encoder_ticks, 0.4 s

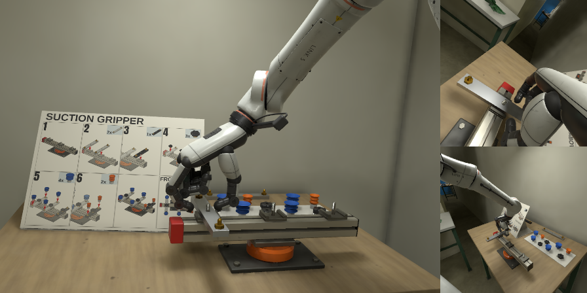R joints 10 22 105 30 63 -123, 605 39 94, 0 0 -100, 40 92 0, 23, tips 24 35 155, 24 97 156, 9 61 98, -14 58 85, -31 57 77. Torso joints 535. Base. Camera -34 497 363, 78 -60 -16, -60 -80 6
2164,2304,3247,2390,2760,647,23,24,35,155,24,97,156,9,61,98,-14,58,85,-31,57,77,535,0,0,2048

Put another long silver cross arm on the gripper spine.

2165,2297,3244,2381,2769,653,23,24,35,155,24,97,156,9,62,105,-13,56,91,-30,56,83,535,0,0,2048
